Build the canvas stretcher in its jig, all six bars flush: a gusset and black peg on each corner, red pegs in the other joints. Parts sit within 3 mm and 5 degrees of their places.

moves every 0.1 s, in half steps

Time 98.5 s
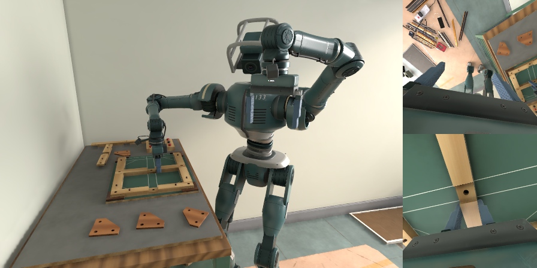C516 R445629533501600501478499598035e434560605 L544547420500600500415500553110e607505459

R499504502
hold
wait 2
R501504503500500500517
hold
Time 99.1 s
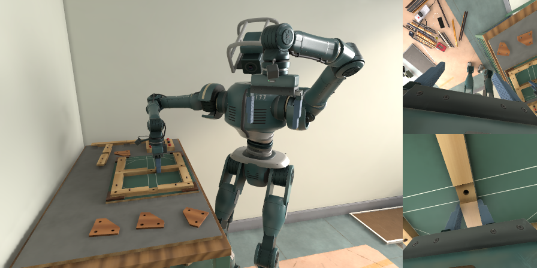C516 R445629533501600501478500598035e434560606 L544547420500600500415500553110e607505459

hold
hold
hold
hold
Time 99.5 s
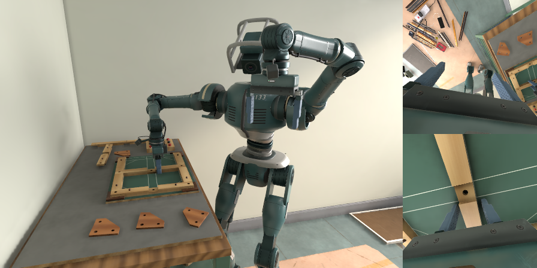C516 R445629533501600501478500598052e434560606 L544547420500600500415500553110e607505459

R500490500
R500474500
R488460505500506500500
R470456516500514500500
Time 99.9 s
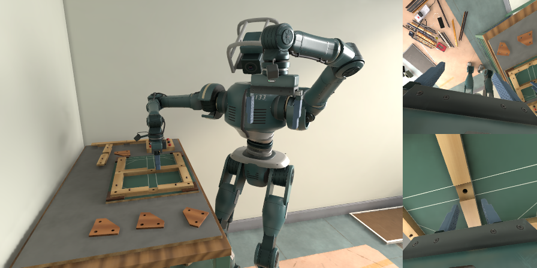C516 R444623534501600500481500598052e435559607 L544547420500600500415500553110e607505459

R449460530500526500500
R429466543500538500500
R414474551500546500500
R408484554502550501500
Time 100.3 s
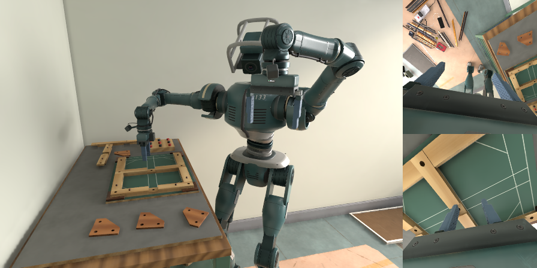C516 R428616544501600500511500599052e439555616 L544547420500600500415500553110e607505459

R408490554502552501500e516494530
R411492554500552500500e512498521
R408494554500554500500e509498518
R408498554500554500500e504498509
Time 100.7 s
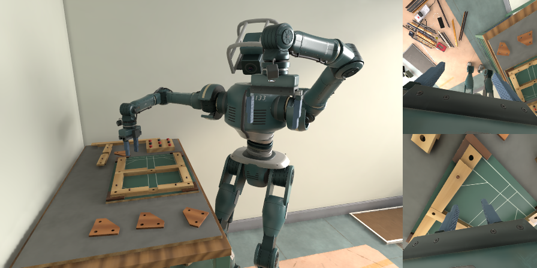C516 R408615556501600500549499587052e442553622 L544546420500600500415500553110e607506459

R408502554502552501500e502500501
R408504554502552501500e496502494
R409506553502552501500e493506487
R409508553501552503500
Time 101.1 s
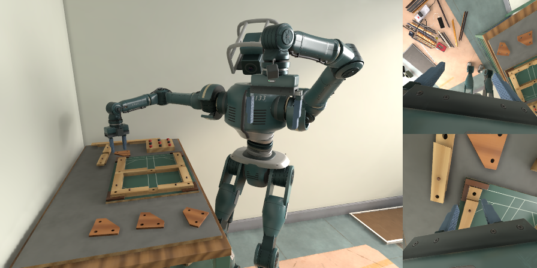C516 R388616568501600501579499561052e441554620 L544547420500600500415500553110e607506459

R411510554501552503500
R408510554500554500500
R418512548500548500500
R431512539502536501500
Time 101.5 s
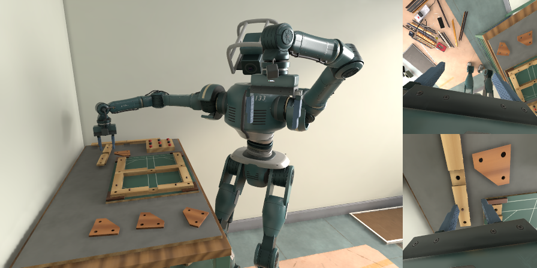C516 R370618580501600501596498528052e437557613 L544547420500600500415500553110e607506459

R451508527501524503500
R473504513501514503500
R488502505502506501500
R496500500
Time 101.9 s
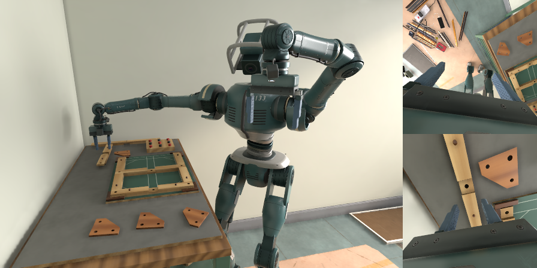C516 R364619583501600501598499519052e435558607 L544547420500600500415500553110e607506459

hold
R500500500499500502500
R500500500
hold
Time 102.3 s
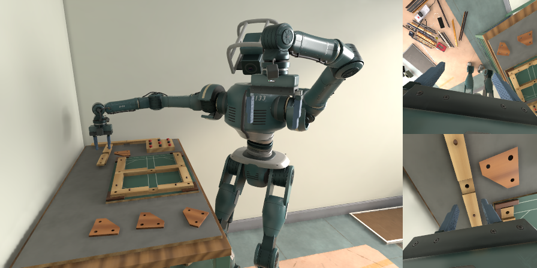C516 R364619583500600501598500518052e435558607 L544547420500600500415500553110e607506459

hold
R500522500
R499542502
R498548504
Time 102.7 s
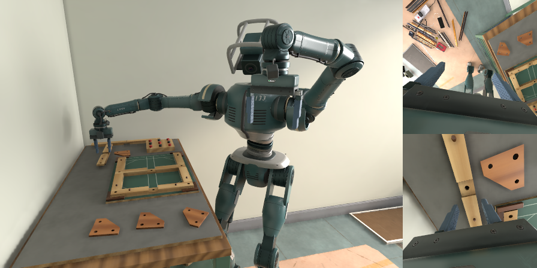C516 R364624583500600501598499519052e435559607 L544547420500600500415500553110e607506459

R499540502500502500500
R502532501
R502524501
R500514500
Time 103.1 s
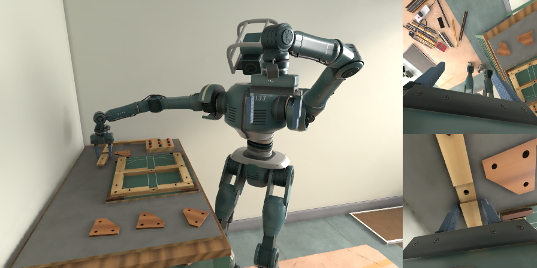C516 R364631583500600501598500518052e434561606 L544547420500600500415500553110e607506459

hold
hold
hold
R500500500500500500460
R500500500500500500460
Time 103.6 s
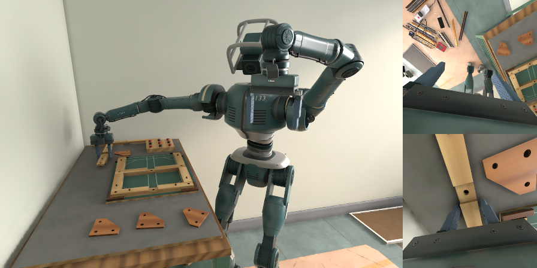C516 R364631583500600501598500518043e434561605 L544547420500600500415500553110e607506459

R500500500500500500460
R500500500500500500462
hold
hold
R500488500
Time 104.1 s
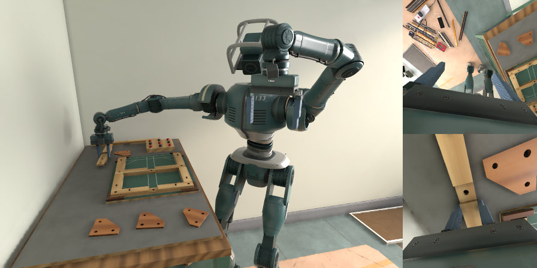C516 R364631583500600501598500518035e434561605 L544547420500600500415500553110e607506459

R500470500
R509452500500492500500
R527440500502480501500
R549440500504466502500
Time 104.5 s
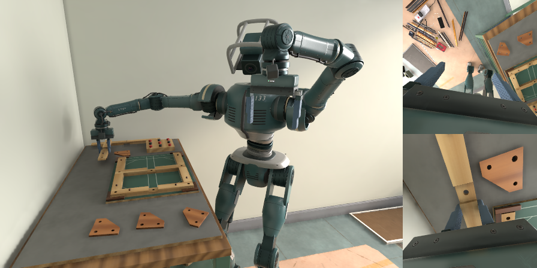C516 R367622583500600501597500525035e436558610 L544547420500600500415500553110e607506459

R572452500504452500500
R586468498505444498500
R590482498505442498500e540480563
R593490497505442498500e541486556
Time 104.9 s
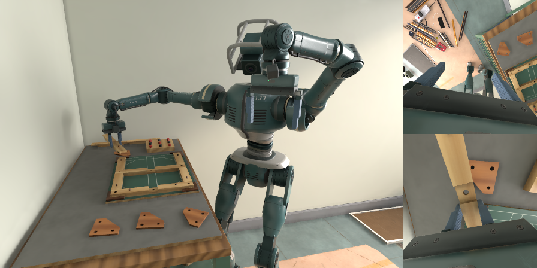C516 R384614583498600505580498560035e444552625 L544547420500600501415500553110e607506459

R593496497505442498500
R592498499506440496500
R592502499508442497500
R593504497508442497500
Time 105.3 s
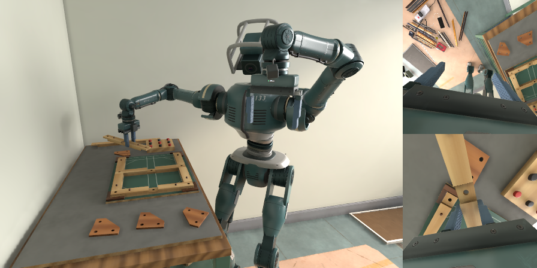C516 R401613582497600508552495585035e453549635 L544547420500600500415500553110e607506459

R591506497507442495500e532492530
R590510498507442495500
R590518498507442495500
R583524499507448495500
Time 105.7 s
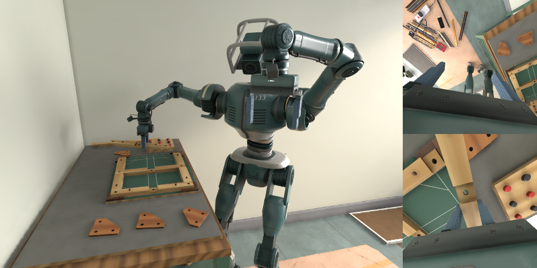C516 R421615582495599512510489599035e460546640 L544547420500600500415500553110e607505459

R565524499507456495500
R546520498504468496500
R525514499502482496500
R509506500500492500500
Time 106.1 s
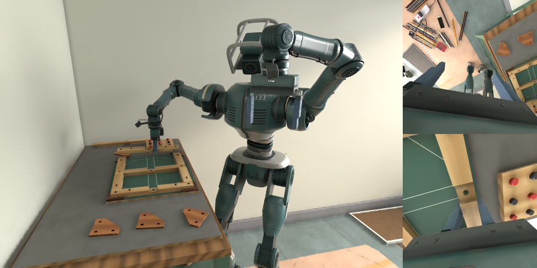C516 R434620581495599515480485597035e461544641 L544547420500600500415500553110e607505459

R502502501
hold
hold
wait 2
R500512500501500498500
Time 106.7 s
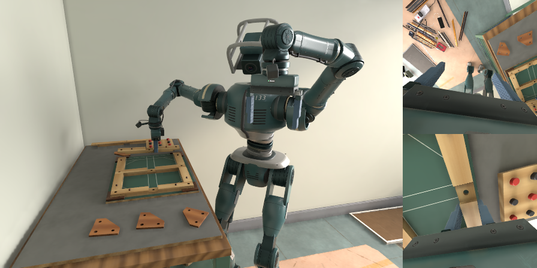C516 R434620581494599514479485596035e461544641 L544547420500600500415500553110e607505459

R499524502
R497524501
R500518500
R503510499
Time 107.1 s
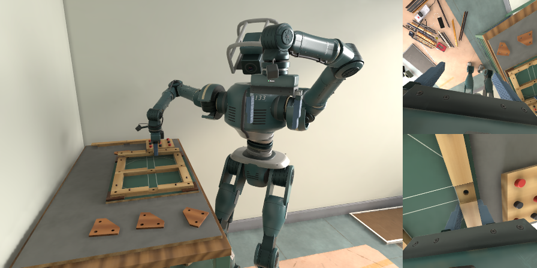C516 R434625582495599515478484596035e460544640 L544547420500600500415500553110e607505459

R504504500
R502506501501502498500
R500508500502502496500
R500506496
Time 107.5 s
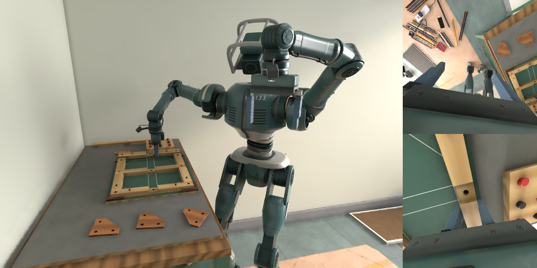C516 R434626582496599515479484596035e459545639 L544547420500600500415500553110e607505459

R501502494501500498500
R502500492
R502500492496500498500
R500502496484500496500e522504518
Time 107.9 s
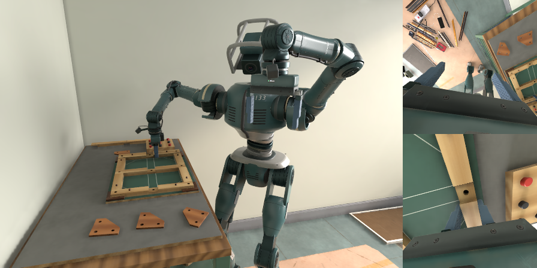C516 R435627580497599516479484596035e458545638 L544547420500600500415500553110e607505459

R502506496472500493500
R501506498478500496500
R499504502
R498504504
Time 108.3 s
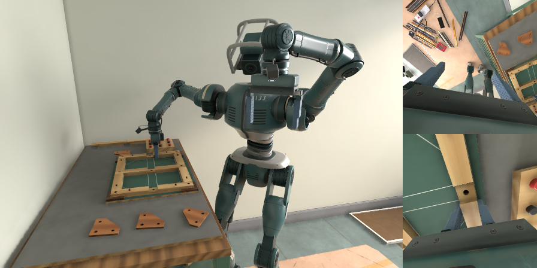C516 R435628580501600501478499598035e463545643 L544547420500600500415500553110e607506459

R498504504
hold
R499500502500500500500
hold
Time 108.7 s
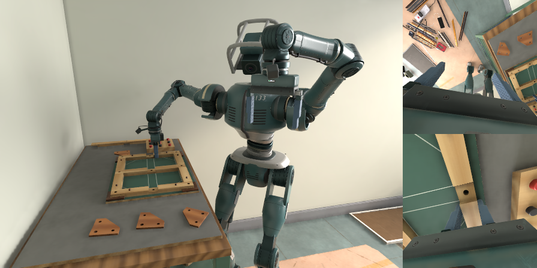C516 R435629581500600501478499598035e464545643 L544547420500600500415500553110e607506459

hold
R500500500500500500517
hold
hold
